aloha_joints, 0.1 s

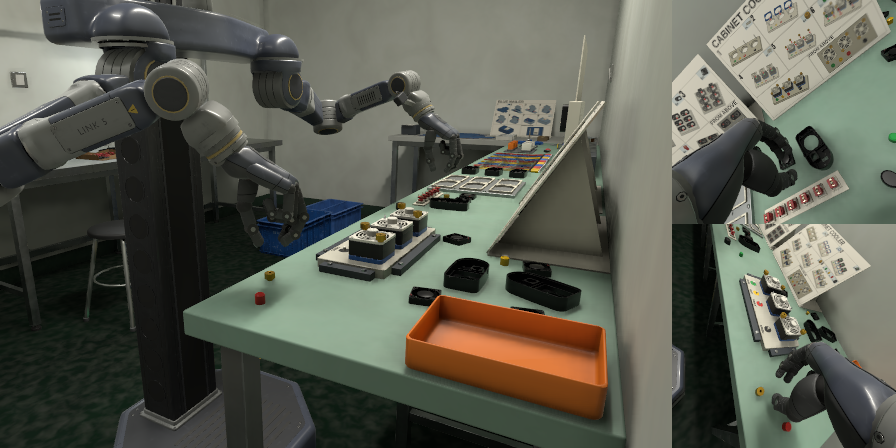R joints 88 65 -79 119 85 -76 -20, 383 -254 72, 0 0 -100, 69 72 0, 22, tips 14 28 124, 24 66 126, 6 66 125, -10 40 66, -21 39 59. L joints 90 74 -76 106 71 -71 12, 449 404 99, 0 0 -100, -100 0 0, 22, tips 16 -28 125, 24 -65 125, 6 -65 125, -10 -40 66, -22 -40 59. Torso joints 476. Base. Camera 775 -791 267, -45 85 -26, 88 47 0
[1.575, 1.300, -1.322, 1.847, 1.238, -1.242, 0.211, 0.23, 0.016, -0.028, 0.125, 0.024, -0.065, 0.125, 0.006, -0.065, 0.125, -0.010, -0.040, 0.066, -0.022, -0.040, 0.059, 1.535, 1.134, -1.376, 2.072, 1.484, -1.328, -0.356, 0.23, 0.014, 0.028, 0.124, 0.024, 0.066, 0.126, 0.006, 0.066, 0.125, -0.010, 0.040, 0.066, -0.021, 0.039, 0.059, 0.476, 0.000, 0.000, 0.000]

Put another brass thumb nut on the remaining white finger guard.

[1.575, 1.300, -1.322, 1.848, 1.238, -1.242, 0.211, 0.23, 0.015, -0.028, 0.125, 0.024, -0.065, 0.125, 0.006, -0.066, 0.125, -0.010, -0.040, 0.066, -0.021, -0.040, 0.059, 1.541, 1.115, -1.393, 2.036, 1.513, -1.337, -0.466, 0.23, 0.014, 0.028, 0.124, 0.024, 0.066, 0.126, 0.006, 0.066, 0.125, -0.010, 0.040, 0.066, -0.021, 0.040, 0.059, 0.476, 0.000, 0.000, 0.000]
